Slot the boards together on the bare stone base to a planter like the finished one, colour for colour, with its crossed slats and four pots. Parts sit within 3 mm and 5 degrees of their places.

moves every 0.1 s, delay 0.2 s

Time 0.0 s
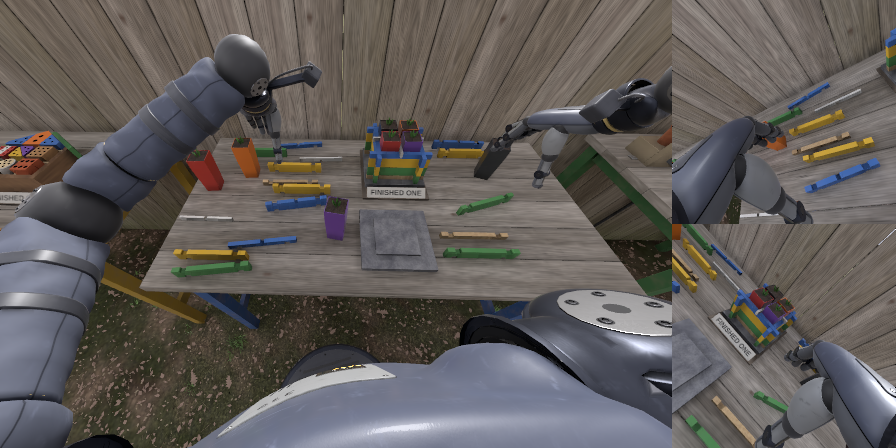C555 R593576342500600500474500597096t515488623i521606624m504606625r487607622l472604602e627516245 L463581366500600500526500403096t515512623i521394624m504394625r487393622l472396602e409561295

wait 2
Li501500500r500511501l500502501
Li502500500m501500500r500542494l502524507
Li502500500m502500500r502563467l506554496
Lr503550448l507560468
Ll505538455
Ll501511465
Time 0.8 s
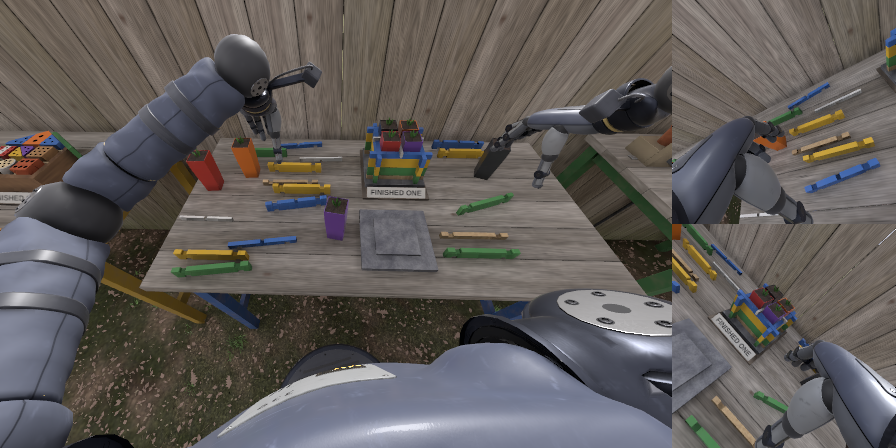C555 R593576342500600500474500597096t515488623i521606624m504606625r487607622l472604602e627516245 L463581366500600500526500403096t515512623i523395624m505394625r488439613l474424609e409561295

Ll500500486
Lr500499495l500499494
hold
Ri501500500r500489501l500498501
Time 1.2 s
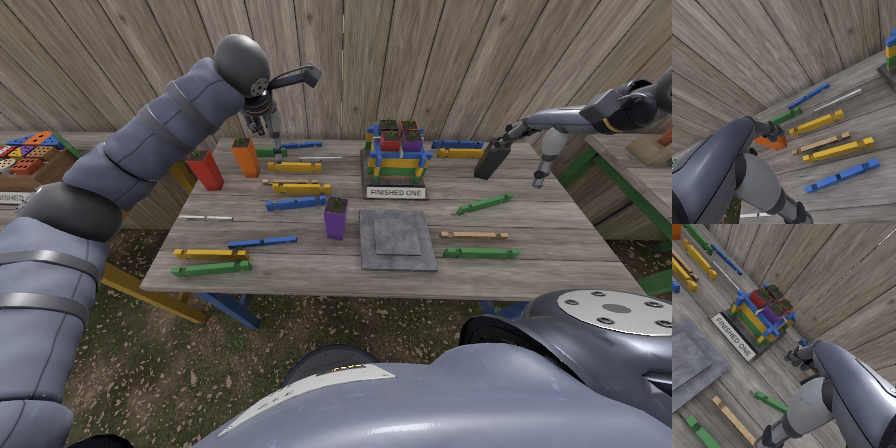C555 R592576342500600500474500596096t515488623i521606624m504606625r487607622l472604602e627516245 L463581366500600500526500403096t515512623i523394624m506394625r490461570l478462563e409561295

Ri502500500m501500500r500458494l502476507
Ri502500500m502500500r502437467l506446496
Rm502500500r503450448l507440468
Rl505463455
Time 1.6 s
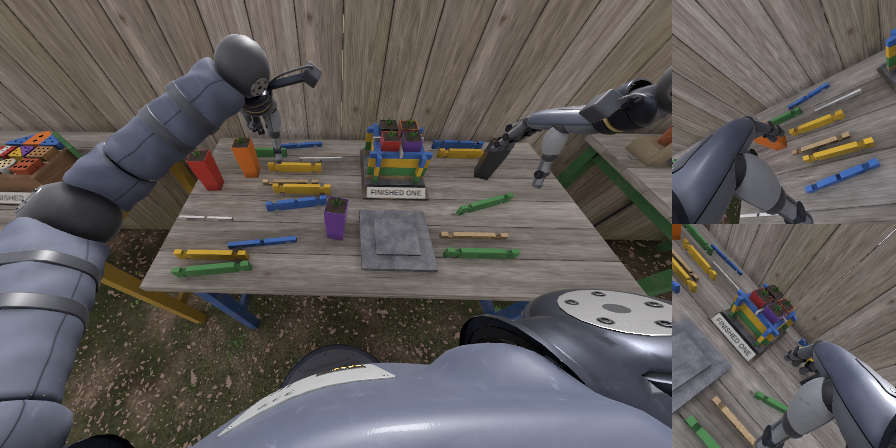C555 R592576342500600500474500596096t515488623i522605624m504606625r487589622l472597606e627516245 L463581366500600500526500403096t515512623i523394624m506394625r490460566l479461560e409561295

Rl501489465
Rl500500486
Rr500501495l500501494
R500498500 L500498500
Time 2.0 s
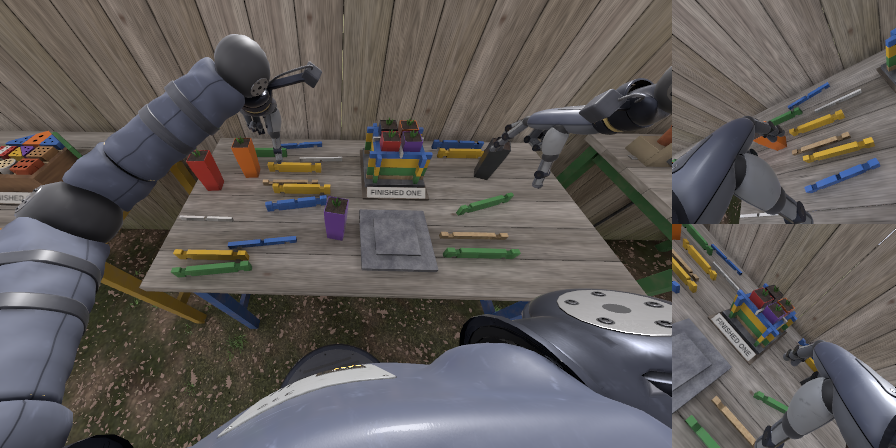C555 R592576342500600500474500597096t515488623i523606624m506606625r490539571l479538566e627516245 L463581366500600500526500403096t515512623i523394624m506394625r490460566l479461560e409561295

R500492500r500500498e500492500 L500492500e500492500
R500484500r500500499e500483500 L500484500e500484500
R500478499e500479500 L500478499e500479500
R500474499e500479499 L500474499e500477500
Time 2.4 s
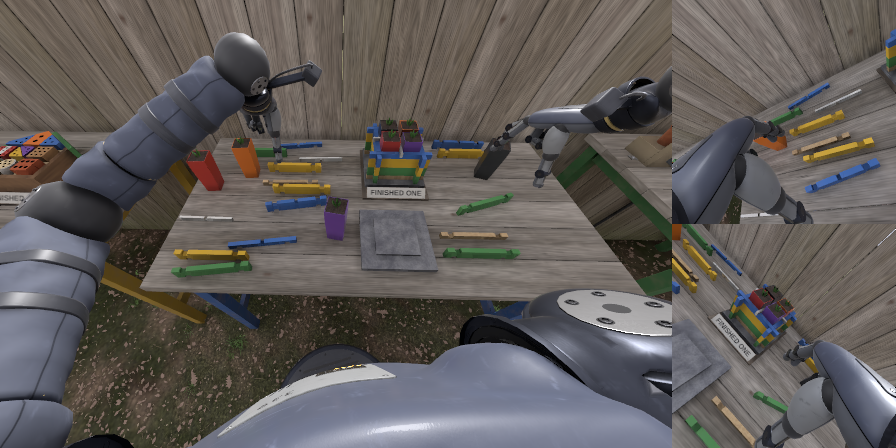C555 R593576342500600500474500596096t515488623i523606624m506606625r490540567l479539560e627516244 L463581366500600500526500403096t515512623i523394624m506394625r490460566l479461560e410561295

R499475500e500479500 L500475500e500477501
R500479500e500480500 L500479500e500479500
R500480500e500480500 L500480500e500480500
R500481500e500480500 L499481500e500481500
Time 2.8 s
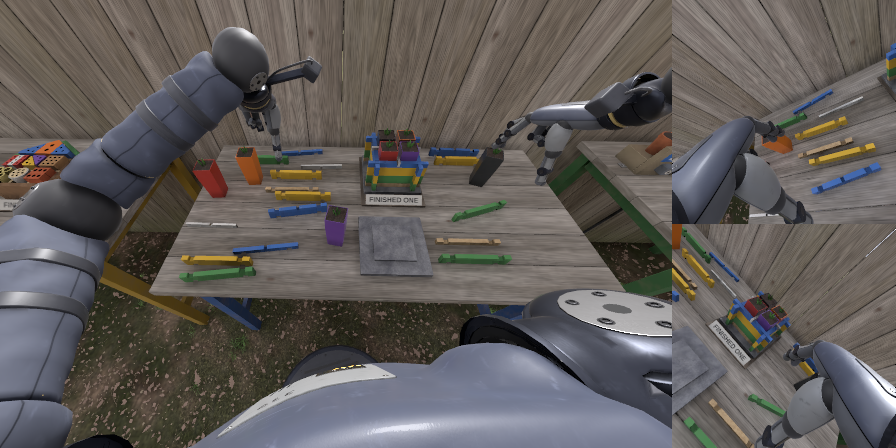C555 R592574342500600500474500597096t515488623i523606624m506606625r490540566l479539560e627514244 L463580366500600500526500403096t515512623i523394624m506394625r490460566l479461560e410559295

R500481499e500480500 L499481500e500481500
R499481499e500480500 L500481499e500480500
R499480500e500480500 L500480500e500480500
R500483500e500481501 L500483500e500482500
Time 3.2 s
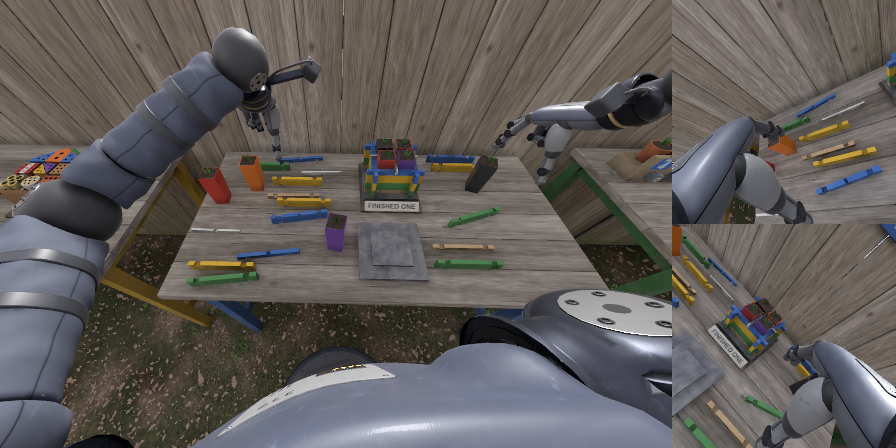C555 R593574342500600500474500596096t515488623i523606624m506606625r490540566l479539560e627516244 L463580366500600500526500403096t515512623i523394624m506394625r490460566l479461560e410560295

R500490500e500484501 L500490500e499487499
hold
R500500500
hold
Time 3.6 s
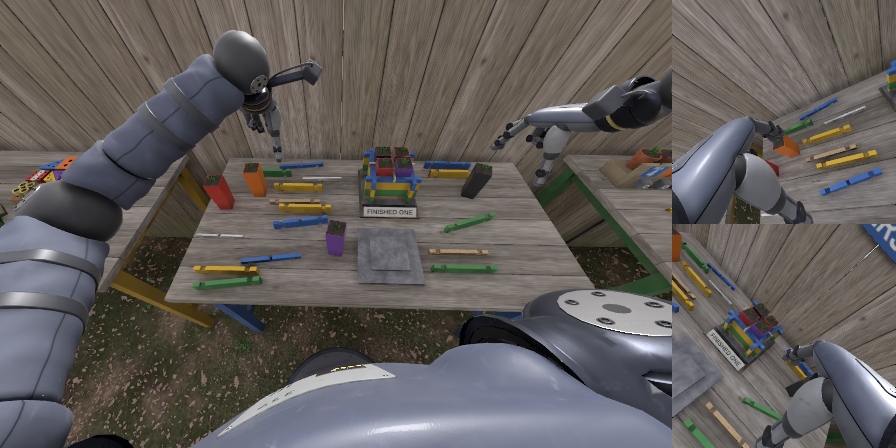C555 R592576342500600500474500597096t515488623i523606624m506606625r490540566l479539560e627515245 L463581366500600500526500403096t515512623i523394624m506394625r490460566l479461560e409561295

hold
hold
B500500498
B500500490
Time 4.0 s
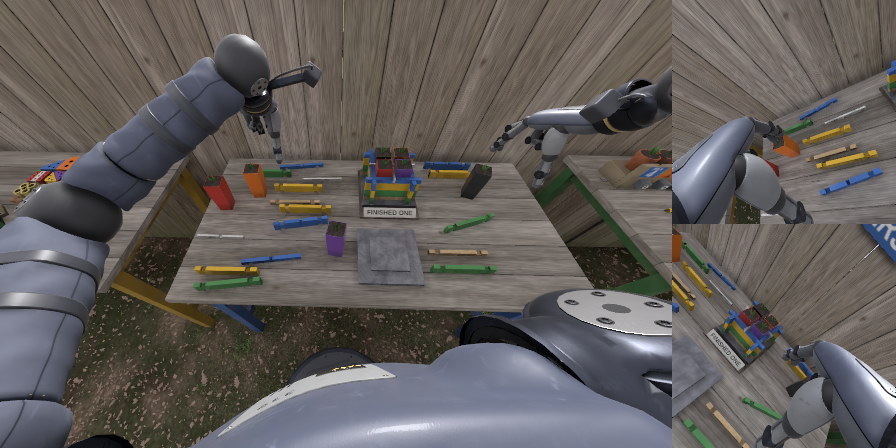C555 R593576342500600500474500596096t515488623i523606624m506606625r490540566l479539560e627515244 L463581366500600500526500403096t515512623i523394624m506394625r490460566l479461560e409561295

B500500477
B500500464
R503500499 L503499500 B500500453
B500500444
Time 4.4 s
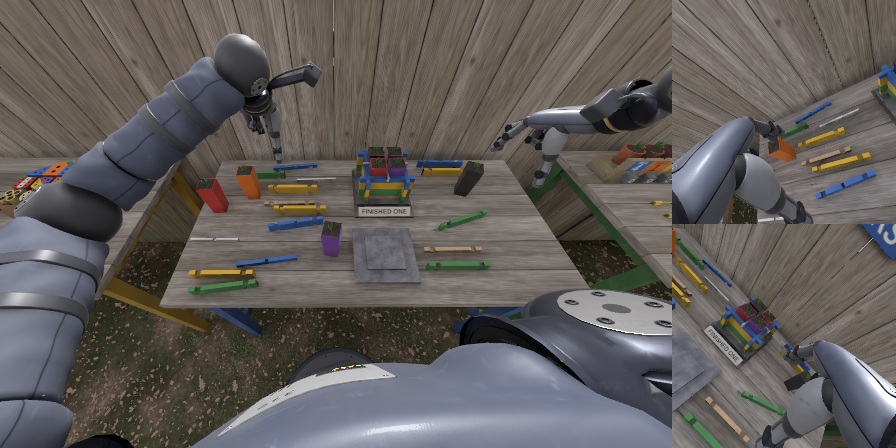C555 R593576342500600500474500597096t515488623i523606624m506606625r490540566l479539560e627515246 L463581366500600500526500403096t515512623i523394624m506394625r490460566l479461560e409561294

B500500436
B500500431
R500499499 L500500499 B500500427
B500500425
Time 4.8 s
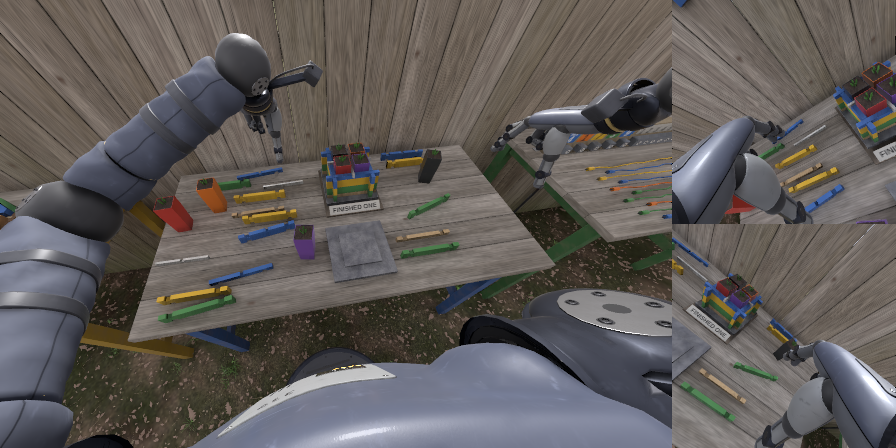C555 R593576341500600500474500596096t515488623i523606624m506606625r490540566l479539560e626515248 L463581366500600500526500403096t515512623i523394624m506394625r490460566l479461560e408561293

R500500499 B500500425
R500500499 B500500427
B500500431
B500500438
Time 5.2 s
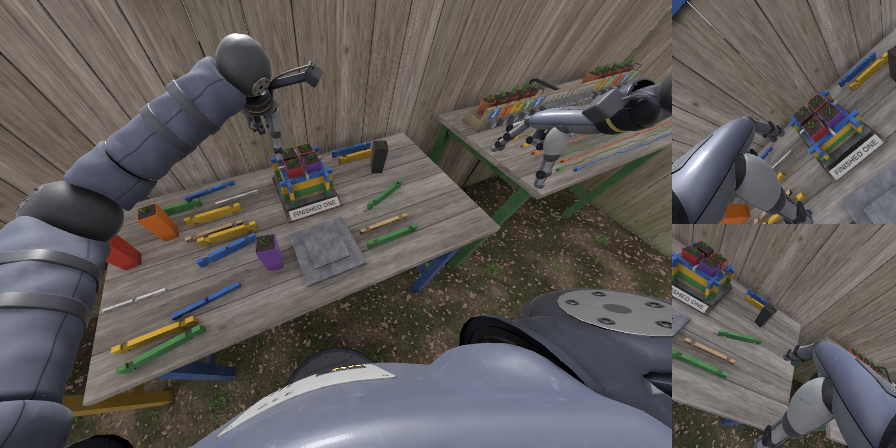C555 R593576341500600500474500596096t515488623i523606624m506606625r490540566l479539560e626515247 L463581366500600500526500403096t515512623i523394624m506394625r490460566l479461560e408561293

B500500447
B500500457
R498500501 B500500468
L498500500 B500500480
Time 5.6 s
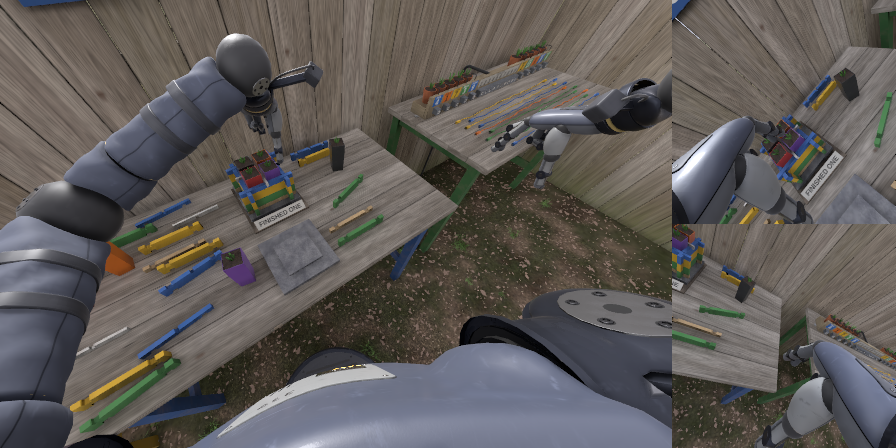C555 R593576341500600500474500596096t515488623i523606624m506606625r490540566l479539560e626516246 L463581366500600500526500403096t515512623i523394624m506394625r490460566l479461560e408561294

B501500492
R498499500 L497500500 B508500501
B522500504
B538500506
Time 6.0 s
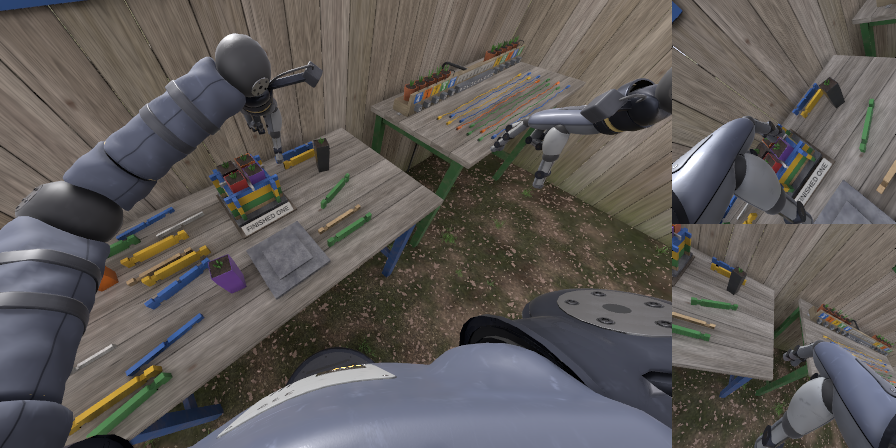C555 R593576342500600500474500597096t515488623i523606624m506606625r490540566l479539560e626516245 L463581366500600500526500404096t515512623i523394624m506394625r490460566l479461560e409561296

B549500507
B555501508
B555501508
R499499499 B550500506
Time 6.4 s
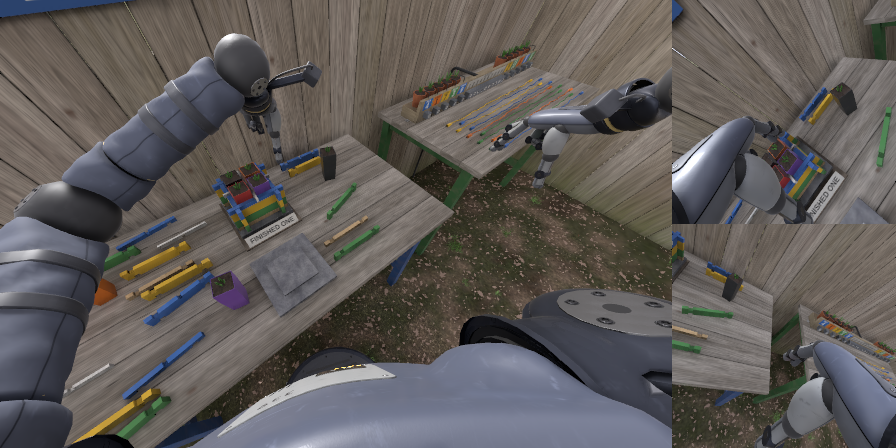C555 R593576342500600500474500597096t515488623i523606624m506606625r490540566l479539560e628515241 L463581366500600500526500403096t515512623i523394624m506394625r490460566l479461560e410561293

B541500504
B528500504
B512500502
hold
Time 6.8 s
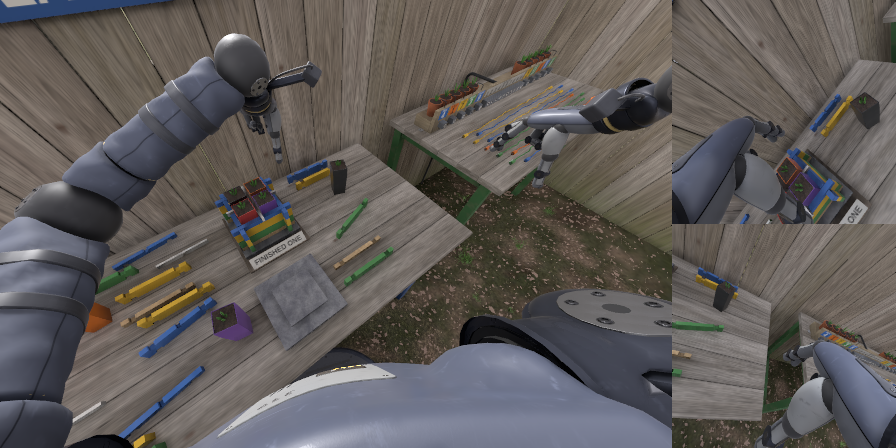C555 R593576341500600500474500596096t515488623i523606624m506606625r490540566l479539560e628515242 L463582366500600500526499403096t515512623i523394624m506394625r490460566l479461560e410561293

hold
hold
hold
hold
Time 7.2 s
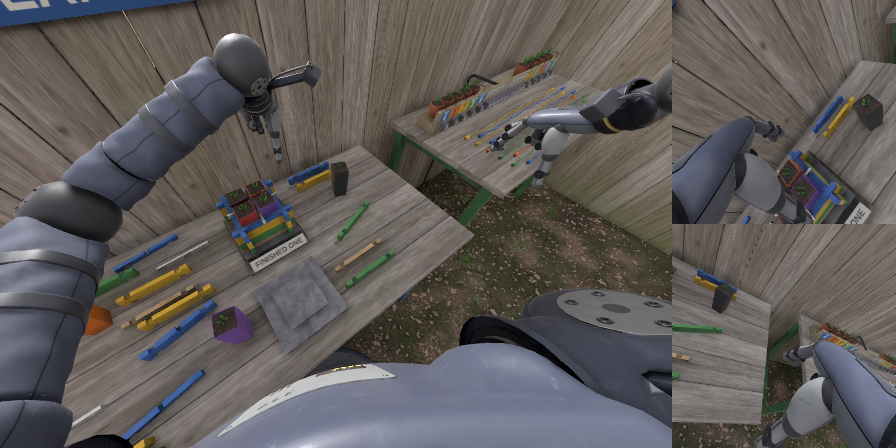C555 R592576342500600500474500597096t515488623i523606624m506606625r490540566l479539560e627516246 L463581366500600500526500403096t515512623i523394624m506394625r490460566l479461560e409561296

hold
hold
hold
hold
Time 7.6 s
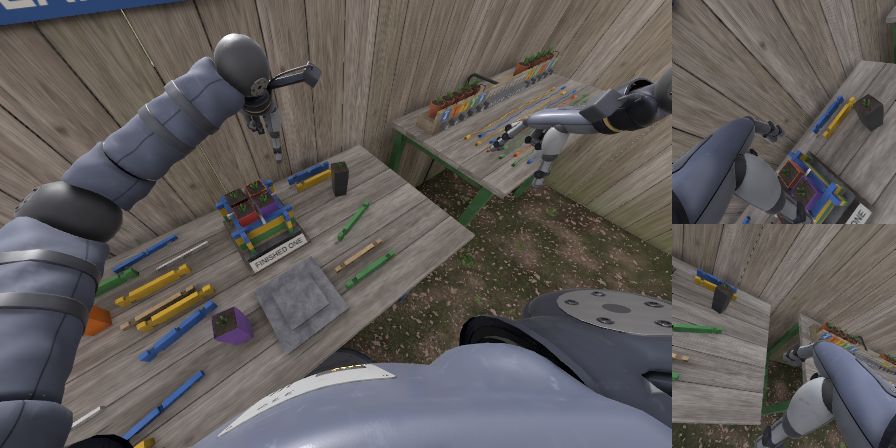C555 R592576342500600500474500596096t515488623i523606624m506606625r490540566l479539560e627515244 L463582366500600500526500403096t515512623i523394624m506394625r490460566l479461560e410561294

R491510500500499500500t500503501i500494501m500497500 L490508493499499500500t500497501i500506501m500503500
R480522500499497500500t500511501i500485501m500488500 L479517486498498499500t500489501i500515501m500512500
R469533499498496499500t500512501i501486501m500488500 L467525478498496499500t500488501i501514501m500512500
R462539499499495499500t500513500i501489500m500488500 L460530472497495499500t500487500i501511500m500512500
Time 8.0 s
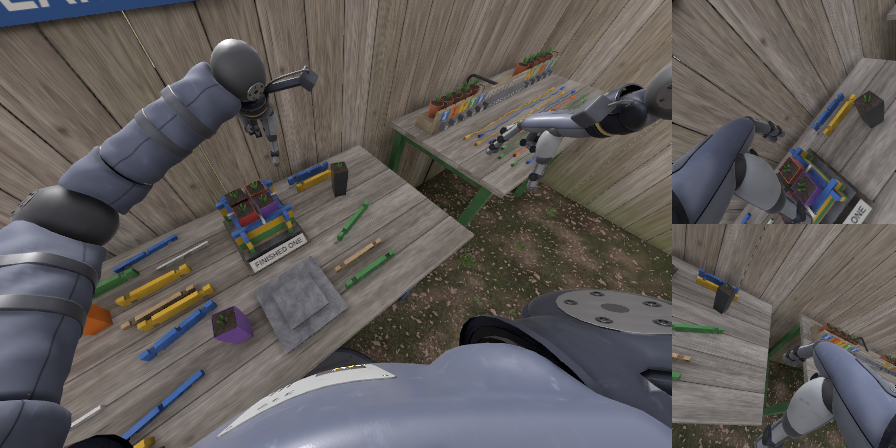C555 R590579342500600500473500596096t515489624i523601625m506604625r490540566l479539560e627515245 L460584364500600499527499404096t515511624i523399625m506396625r490460566l479461560e407562294

R459543498499494500500t500511500i500489500m500488500 L457533469496495499500t500489500i500511500m500512500
R459544498499494500500t500513500i500489500m500488500 L457533469496495499500t500487500i500511500m500512500e463517464
R461545498499494500500t500514500i500489500m500488500 L458533469496495499500t500487500i500511500m500512500e465514461
R461544499499494499500t500511500i500488500m500488500 L459533470496495499500t500489500i500512500m500512500e468513459
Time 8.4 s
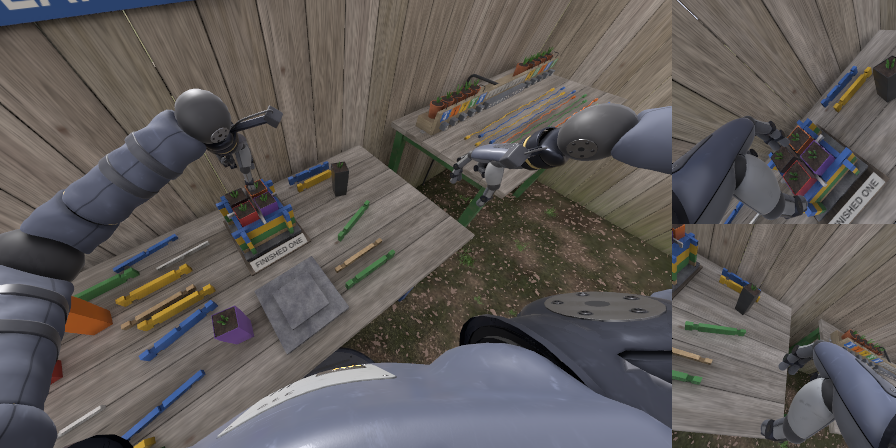C555 R574597341501600497465503594064t515506624i524584626m506587625r490540566l479539560e629520258 L443597352502600495534495406064t515494624i524416626m506413625r490460566l479461560e394571283

R460544499499495499500t500510500i500492500m500488500 L458533469496495498500t500490500i500513500m500512500e470510457
R459544498499495499500t500509500i500494500m500495500 L457533469496496498500t500491500i500506500m500512500
R459544498499494499500t500503500i500496500m500495500 L457533469497496499500t500490500i500505500m500505500
R459544499499494499500t500503500 L457533469497495499500t500497500m500505500
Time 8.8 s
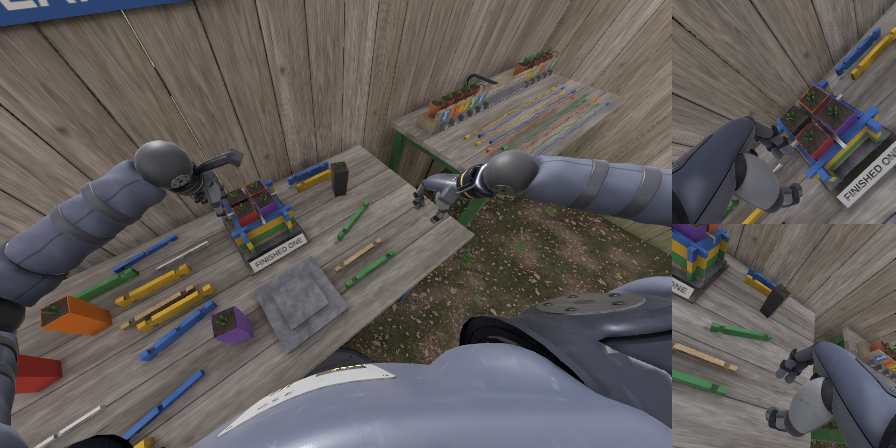C555 R556616340502600495457505590036t515520625i524571626m506572625r490540566l479539560e631545274 L424611337505599490541489409035t515480625i524431626m506428625r490460566l479461560e379577264

R460544498499494499500t500502499i500497499m500497499e473564518 L457533469496495498500t500496500
R459544498499494500500t501509498i499496498m500495498r500501498l500500498e470554516 L457533469497495498500t500497499i500503499m500503499
R459544498499494500500t500501500i500501500m500499500r500501500l501500500 L457533469497495498500t500491498i499505499m500504499r500500498l500499498
R460544498499494499500r500500501 L457533469497495498500t500499500i500500499m501500500r499500500l500499500
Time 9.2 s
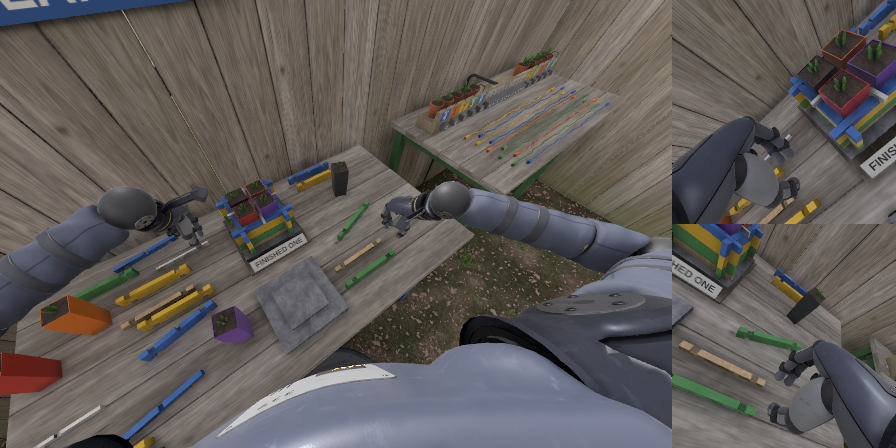C555 R538636339504600493449508586028t515525624i524567625m506568625r490540566l479539560e622578284 L406626324508599485547483413024t515473625i524434626m506435625r490460566l479461560e369578244

R465545499499495499500r500500501l500500501 L457533469497495499500i500498501r500500501
R472544499499496499500 L458533469497495499500i500497501r500500501
R483536499 L458533469497495498500m500499500
R494526499 L459533470497495498500
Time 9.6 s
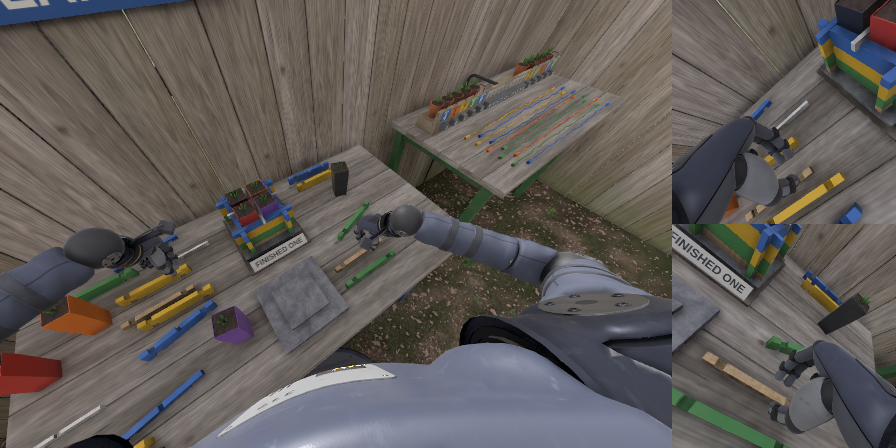C555 R522656339506599491443511581027t515526624i524568625m506568625r490540566l479539560e608598288 L387641310512598482553478418020t515471624i524435625m507435625r490460566l478461560e365573226

R499514499 L464535474497496498500
L472536480498497499500
L484533488e501504501
L495526495
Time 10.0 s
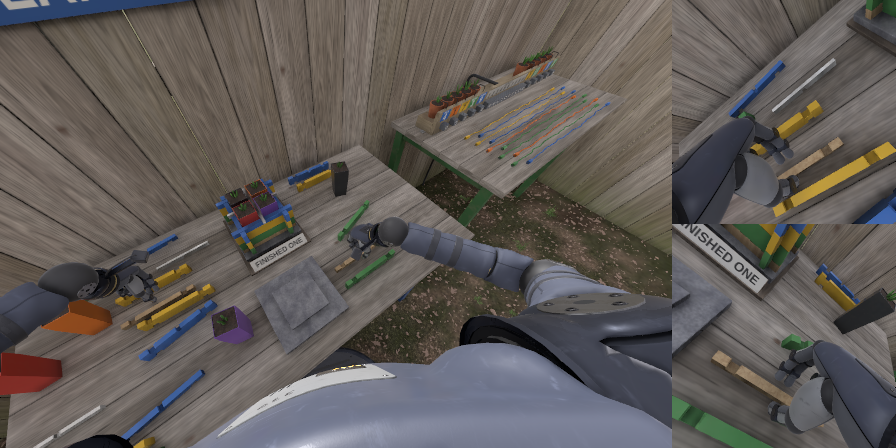C555 R519665339507599491442511581028t515525624i524568625m506568625r490541566l478539560e602605288 L370656298516596478557473423022t515471624i523434626m507435625r490460566l478460560e363570216

L499514500
R501500500
hold
R500500500500499500500
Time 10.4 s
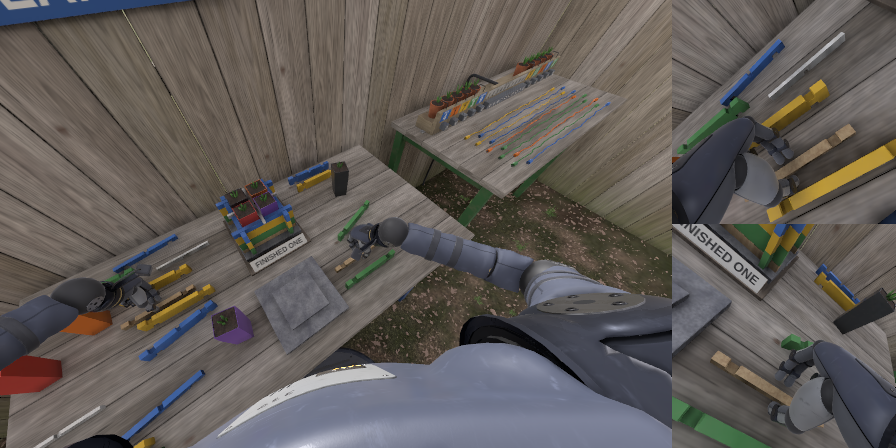C555 R519665338506599491442511581028t515525624i524568625m506568625r490541566l478539560e602605287 L367666295517596478558472423022t515471624i523434626m507435625r490460566l478460560e364572217

hold
hold
R501505501t500504500i500496500m500496500 L500504501500499500500
R501510501t500505500i500495500m500495500 L501508501
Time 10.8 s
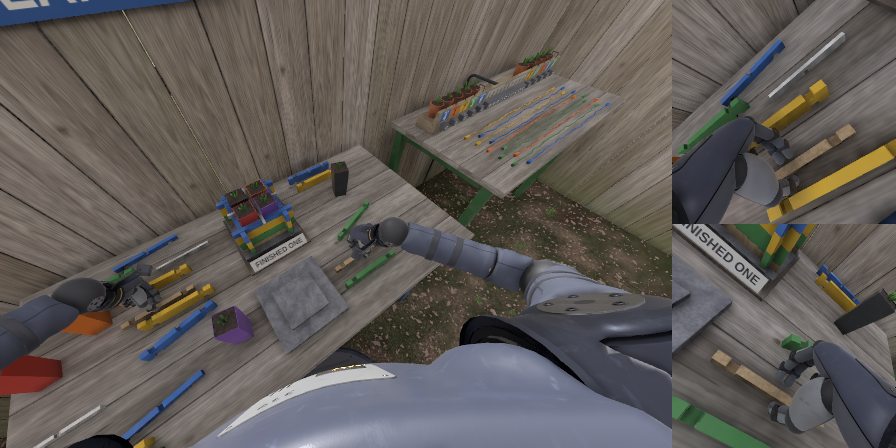C555 R519666339507599491441511580028t515525624i524568625m506568625r490541566l478539560e602604287 L367666295516596478558473423022t515471624i523434626m507435625r490460566l478460560e364572217

R500511500500500501500t500505500i500495500m500495500 L501509501
R499508500t500504500i500495500m500495500 L500507501
Rt500504500i500495500m500495500 L500504500
R500501500t500504500i500494500m500495500
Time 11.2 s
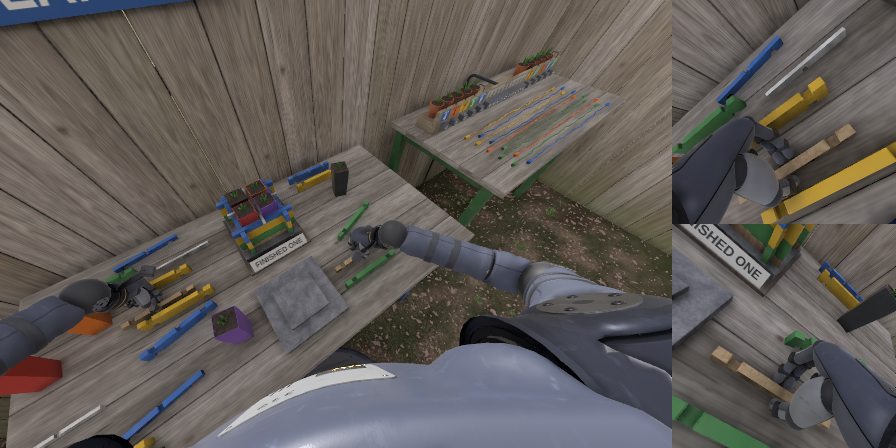C555 R519669339506599491441511580018t515530624i524563625m506563625r490541566l478539560e602605287 L368669296517596478558472424022t515471624i523434626m507435625r490460566l478460560e365574218

Rt500504500i500494500m500495500
Rt500502499i500499499m500499499
Rt500508497i499497498m500497498r500500499l500500499 Lt500496500i500505500m500504500
R501499500t501515495i498494497m500495497r500500497l501500497 L500501500t500495500i500506500m500505500
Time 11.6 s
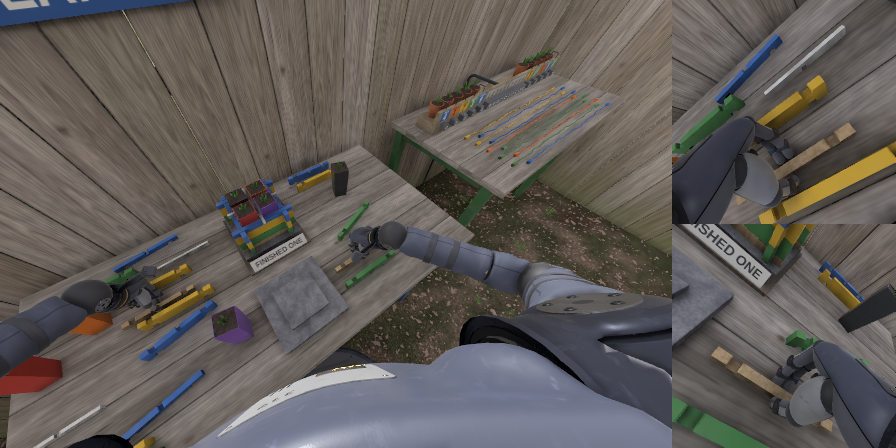C555 R519670339506599492441510580011t515532625i524558626m506558626r490541566l478539560e601606287 L368669296517596478558473424022t515471624i523434626m507435625r490460566l478460560e365575218

R500496500t502518494i498492497m500492496 L500502500t500495500i500507499m500505500
R500490500r500500497l501501497 Lt500496500i500507499m500505500
R500484500t502516495r500500497l501500497 Lt500501500i500501500m500505500
R500483500l500500498 Lt500496499i500501500m500501500
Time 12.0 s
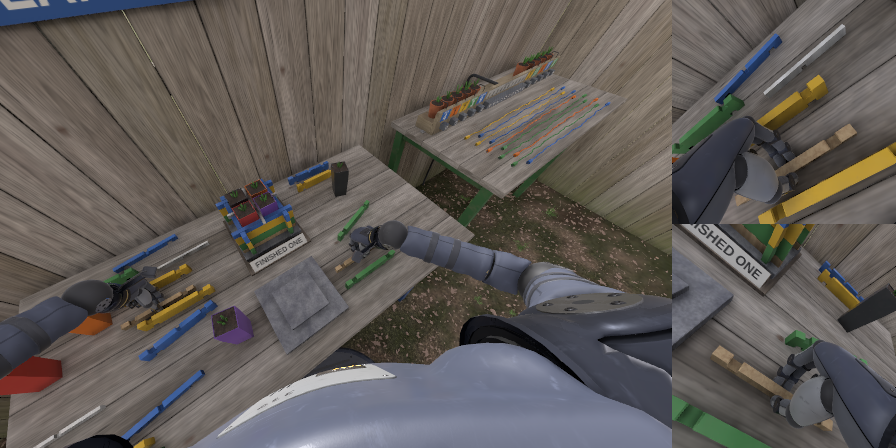C555 R519668339506599491441510580009t515534624i523559625m507558625r490540563l479539557e602605287 L367670296517596478558473424012t515468625i524441626m507440625r490460566l478460560e365575218

R500485500r500500497l500500498 Lt501489496i499504498m499503498r500500498l501500498
R500491500 Lt502482494i499507497m499505497r500500497
Rr500500497l500501498 Lt502482494i499508497m499507497r500500497l501500497
Lm500507496r500500497
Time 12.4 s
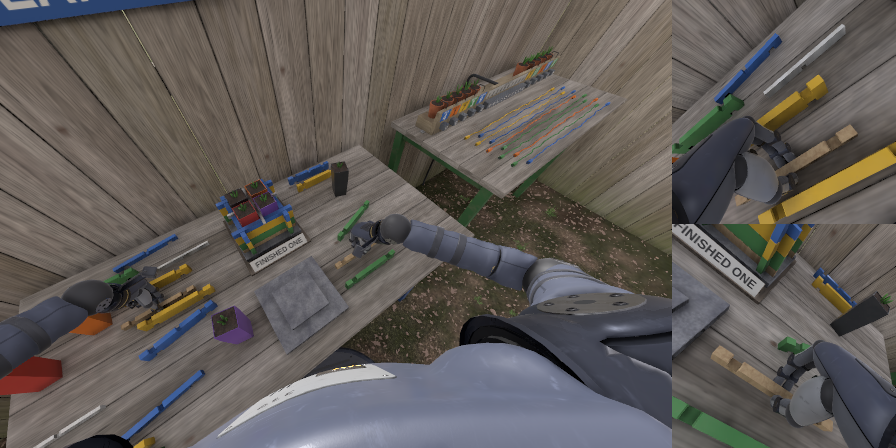C555 R519662339506599492441510580009t515534624i523559625m507558625r490540560l479540554e603603288 L368670296517596478558473424011t515467624i524441625m506441625r490460565l479460559e365575219

L500498501r500500497l500500498
Rr499501498l500501498 L501488501r500500497l500500498
L505476501i498509497r500500497l500500498
L517470503
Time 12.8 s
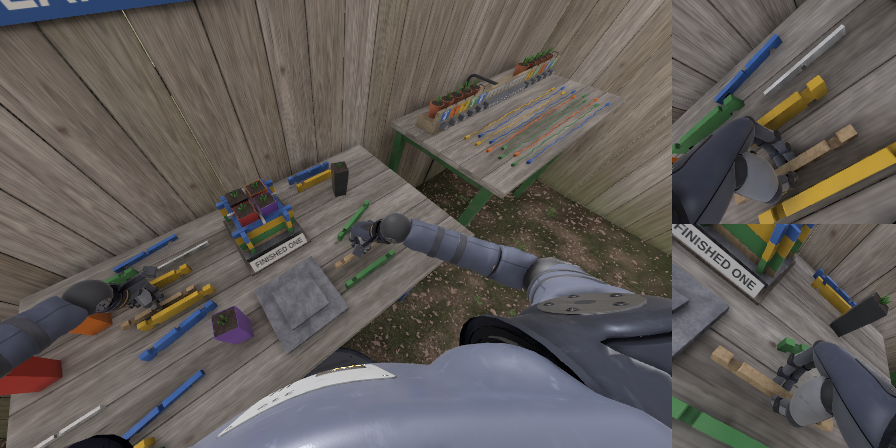C555 R519662339506599491441510580009t515534624i523559625m507558625r490541557l479541552e603603288 L368668296517596478558473424010t515466624i524441625m507441625r490460561l479460555e365574218

Rr500502499 L531471506501501500500r500499497l500499498
L544477509501501501500
L552483511501500501500
L557489512502500501500r500499498l500499498
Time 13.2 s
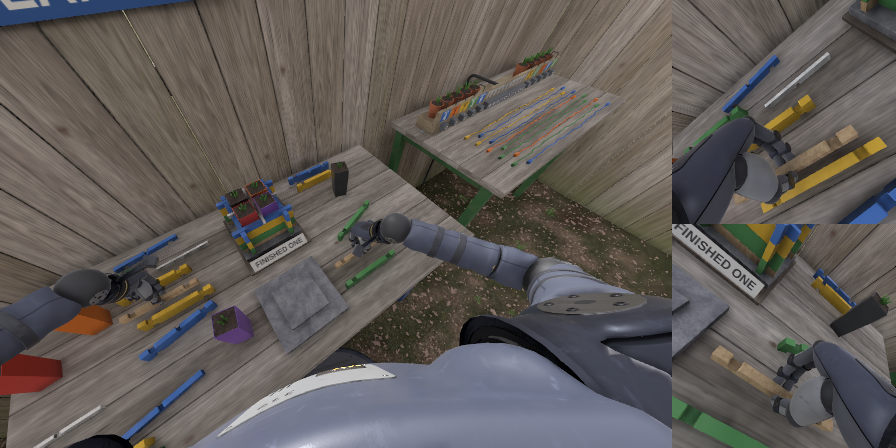C555 R519662339506599491441510580009t515534624i523559625m507558625r490542556l478541551e603603288 L377657298516597479558474423010t515466624i524441625m507441625r490459558l478460553e364571217

L558493512502501501500
L558494511501501501500e511525529
L558494511501500501500r499498499
L558494512502500501500
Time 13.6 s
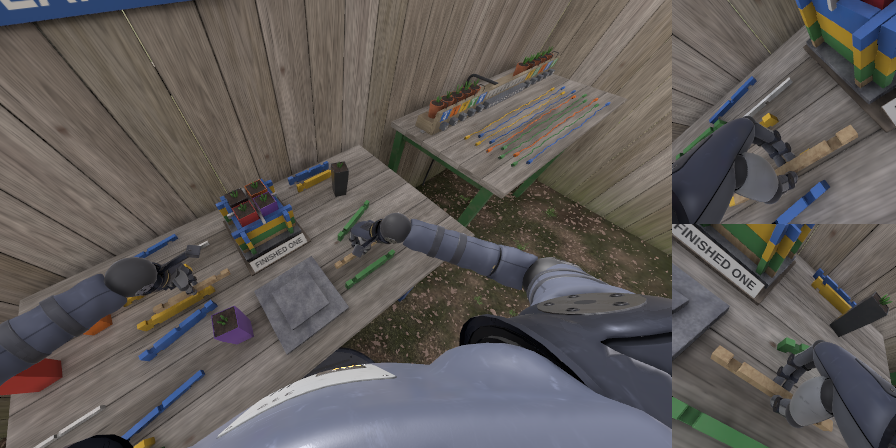C555 R519662339506599491441510580009t515534624i523559625m507558625r490543556l478541551e603603288 L402652303514597482558477422010t515466624i524441625m507441625r490458556l478459551e366579224

L558495511502501501500
L558495511501501502500
L558495511501500501500e533526541
L558494512502500501500e536522541
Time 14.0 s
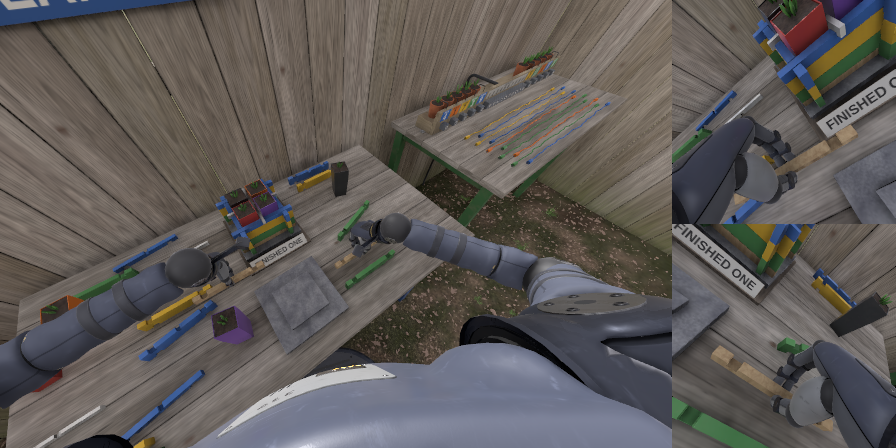C555 R519662339506599491441510580009t515534624i523559625m507558625r490543556l478541551e603603288 L428650308512598484558480421010t515466624i524441625m507441625r490457556l478458551e375592239

L556495511502501501500e539520538
L549498510501501501500e538516531
L539504508501500501500e533513523
L525518504e522512509
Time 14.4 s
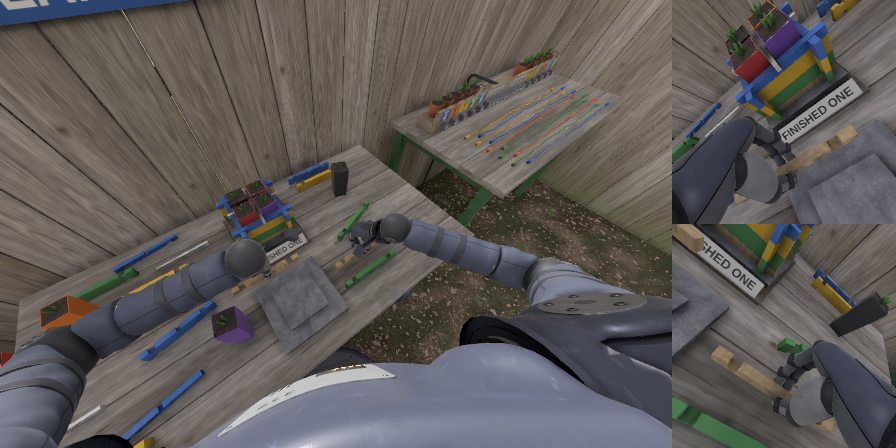C555 R519662339506599491441510580009t515534624i523559625m507558625r490543556l478541551e603603288 L452648313510599487558483420010t515466624i524441625m507441625r490457556l478458551e390602257

L512531501e512511498
L504532500
L500525500
L500514500
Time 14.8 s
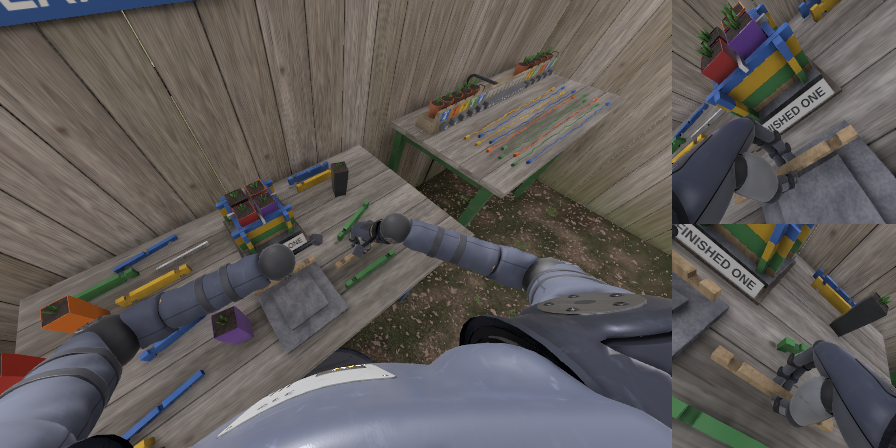C555 R519662339506599491441510580009t515534624i523559625m507558625r490543556l478541551e603603288 L462657315509599487558484420010t515466624i524441625m507441625r490457556l478458551e401608262

L500504500
hold
hold
L497500501500499497500
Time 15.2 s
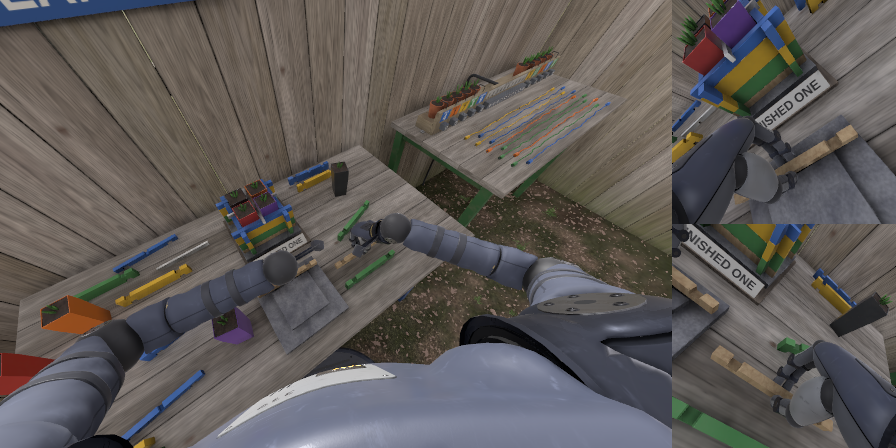C555 R519662339506599491441510580009t515534624i523559625m507558625r490543556l478541551e603603288 L462662315509599487558484420010t515466624i524441625m507441625r490457556l478458551e402610260

L496501502500498495500
L497502502
L500503500
L501506500499500499500
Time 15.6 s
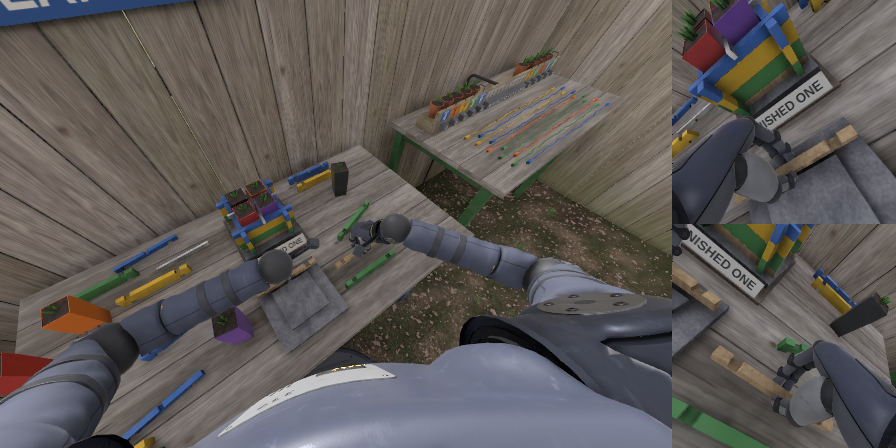C555 R519662339506599491441510580009t515534624i523559625m507558625r490543556l478541551e603603288 L461662316514598487559482421010t515466624i524441625m507441625r490457556l478458551e401609259

L501508500
L500507500500500500500
L500504499
L500502499
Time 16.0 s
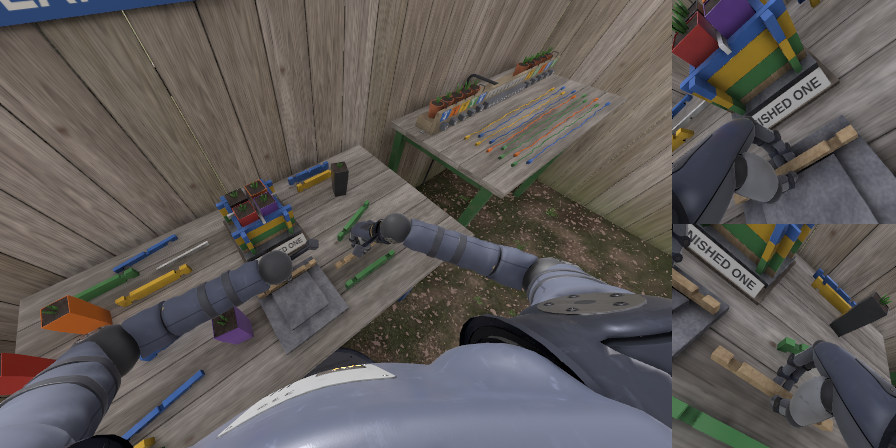C555 R519662339506599491441510580009t515534624i523559625m507558625r490543556l478541551e603603288 L461665316515598487559480421010t515466624i524441625m507441625r490457556l478458551e401610258

hold
hold
R500494486 L501500499t501488497i499507498m499506498
R499489470501500500500 L501500498t500496499i500502499m500502499
R497484456 Lt500501500i500499500m500499500
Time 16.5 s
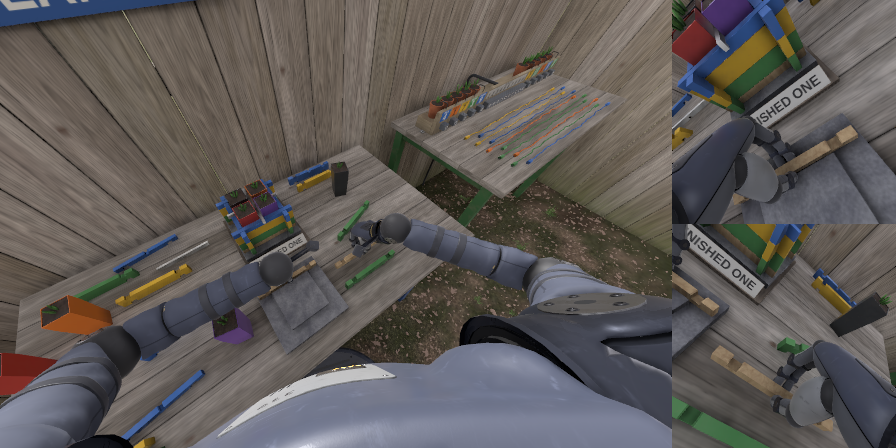C555 R519662339506599491441510580009t515534624i523559625m507558625r490543556l478541551e603603288 L461666316514598487559481421010t515466624i524441625m507441625r490457556l478458551e401610258

R493481447 L501500498t500502500i500498500m500498500
R486484445501501500500e500509486 L503500495t500503500i500497500m500497500
R479489448501501501500 L505500493t500504500i500496500m500496500
R472491452 Lt500506500i499493500m500494500r500502504l501502502
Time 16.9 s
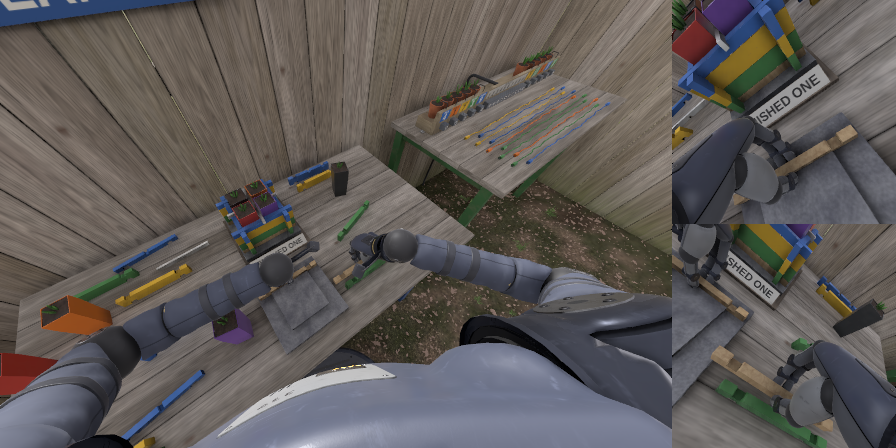C555 R518655321506600493441509580009t515534624i523559625m507558625r490543556l478541551e607603282 L462666315514598487559481421013t515468624i524440626m507439625r490457556l478458551e401611258

R467492456 Li499494499m500495500l501502506
R460492461501500500500 L501499499m500496500r500502507l500501504
R454492466 L499494501m499498500r500500504l500500502
R454494473 L497484502i500501500m499500500r500500503l500500502e495493505
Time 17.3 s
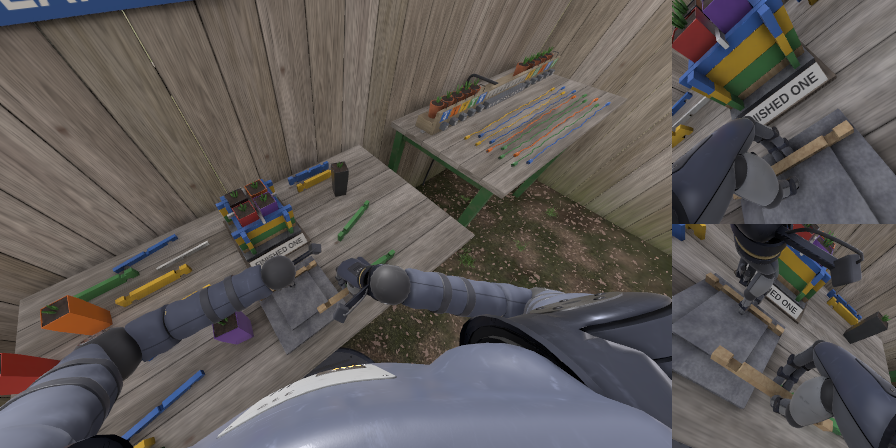C555 R506651300504600494442507581009t515534624i523559625m507558625r490543556l478541551e598614276 L463666313514598487559481421027t515473624i524431626m507431625r490459559l479460554e402611257

R458500481501500501500 L494476502i500502500m500502500r500500502e492490506
R471516489 L482476504r500500502e485488501
R486529494 L468482507501500501500r500500502l501500502e477485494
R495531497 L454487509501500502500m500501500e469481487
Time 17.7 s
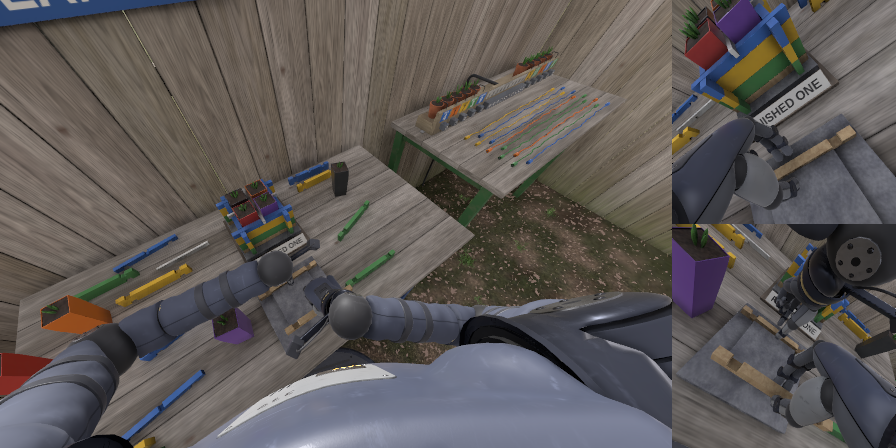C555 R487649288504600496442506581009t515534624i523559625m507558625r490543556l478541551e576626271 L462660314515598487559481421029t515474624i523431625m506430625r490459564l478460557e400609259

R499526499 L445492509501500502500e466478481
R500515500 L441494509502500501500r500501501l500500501e466477477
R500505500 L440493508502500501500e468476475
L440493505501500502500e472475475
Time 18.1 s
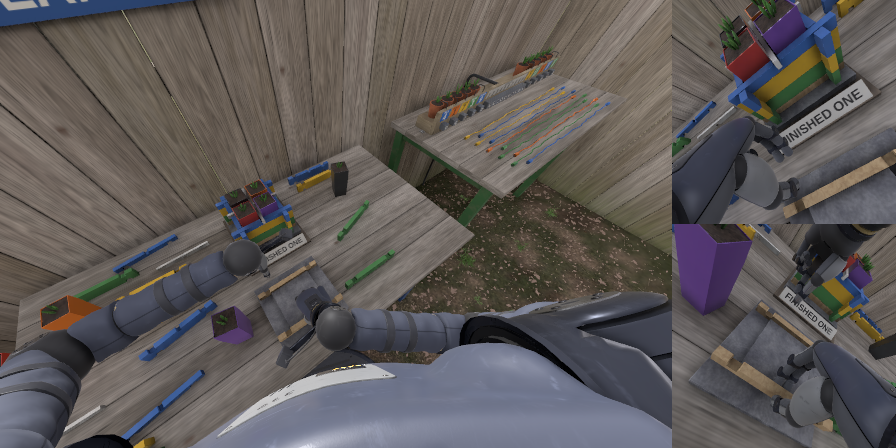C555 R482661286503600496442505581009t516534624i523559625m507558625r490543556l478541551e575627268 L443654317512599488559483421028t515474624i523431625m506432625r490459565l479461559e387601254

L441494504501500502500e475475475
L442494502502500502500
Rt501515495i499493498m499492496 L441493501
L441493499502500501500
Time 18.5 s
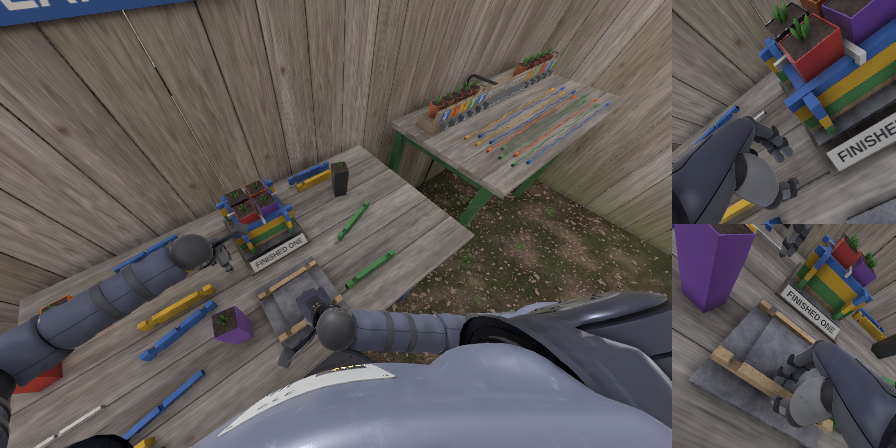C555 R483662286503600496442505581009t516534624i523559625m507558625r490543556l478541551e575627268 L417651320510599490559486421028t515474624i523432625m506432625r490460566l478461560e375590243

L441494498502500502500
L442494496502500502500
L443494495501500502500
L443494493501500502500
